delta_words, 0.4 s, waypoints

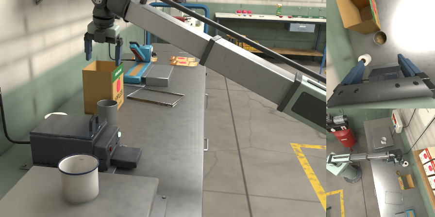R -198 253 1122, -8 97 24, 98 12 -16, 94. Camera 528, 1 36 93, 100 -3 0

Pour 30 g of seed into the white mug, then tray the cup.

R right 16 down 66 away 11 tipaway 11 ccw 12 tipright 1
